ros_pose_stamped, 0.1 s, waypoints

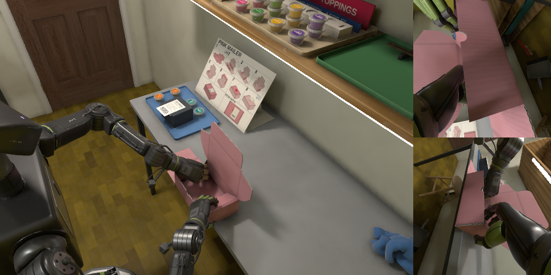R 501 -123 859, 66 3 -75, 23 94 25, 52, tips 15 22 124, 20 90 125, 4 87 126, -13 73 122, -27 76 110. L 572 70 821, 63 26 -73, -39 92 0, 0, tips 12 -39 124, 19 -51 126, 4 -50 125, -13 -49 122, -29 -49 109. Base. Camera 188 -631 1775, 37 63 -68, 87 -50 0
right_pose: {position: {x: 0.5013, y: -0.1225, z: 0.8587}, orientation: {x: 0.155, y: 0.922, z: 0.074, w: 0.347}}
right_gripper: {position: 0.0518}
right_thumb: {thumb_x: 0.0150, thumb_y: 0.0215, thumb_z: 0.1244}
right_index: {index_x: 0.0204, index_y: 0.0899, index_z: 0.1252}
right_middle: {middle_x: 0.0041, middle_y: 0.0868, middle_z: 0.1257}
right_ring: {ring_x: -0.0127, ring_y: 0.0734, ring_z: 0.1219}
right_little: {little_x: -0.0273, little_y: 0.0763, little_z: 0.1100}
left_pose: {position: {x: 0.5722, y: 0.0700, z: 0.8215}, orientation: {x: -0.185, y: 0.912, z: 0.072, w: 0.360}}
left_gripper: {position: 0.0000}
left_thumb: {thumb_x: 0.0116, thumb_y: -0.0386, thumb_z: 0.1235}
left_index: {index_x: 0.0193, index_y: -0.0513, index_z: 0.1256}
left_middle: {middle_x: 0.0037, middle_y: -0.0504, middle_z: 0.1247}
left_ring: {ring_x: -0.0130, ring_y: -0.0491, ring_z: 0.1221}
left_little: {little_x: -0.0287, little_y: -0.0487, little_z: 0.1091}
base: {forward: 0.0000, left: 0.0000, turn_left: 0.000}

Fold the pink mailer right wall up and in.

right_pose: {position: {x: 0.5112, y: -0.1213, z: 0.8567}, orientation: {x: 0.107, y: 0.923, z: 0.101, w: 0.354}}
right_gripper: {position: 0.0452}
right_thumb: {thumb_x: 0.0149, thumb_y: 0.0238, thumb_z: 0.1240}
right_index: {index_x: 0.0204, index_y: 0.0836, index_z: 0.1261}
right_middle: {middle_x: 0.0041, middle_y: 0.0823, middle_z: 0.1255}
right_ring: {ring_x: -0.0126, ring_y: 0.0806, ring_z: 0.1218}
right_little: {little_x: -0.0273, little_y: 0.0824, little_z: 0.1089}
left_pose: {position: {x: 0.5703, y: 0.0712, z: 0.8135}, orientation: {x: -0.180, y: 0.914, z: 0.070, w: 0.356}}
left_thumb: {thumb_x: 0.0186, thumb_y: -0.0667, thumb_z: 0.1107}
left_index: {index_x: 0.0192, index_y: -0.0348, index_z: 0.1176}
left_middle: {middle_x: 0.0044, middle_y: -0.0436, middle_z: 0.1213}
left_ring: {ring_x: -0.0122, ring_y: -0.0449, ring_z: 0.1198}
left_little: {little_x: -0.0279, little_y: -0.0491, little_z: 0.1091}
base: {forward: 0.0000, left: -0.0001, turn_left: 0.000}
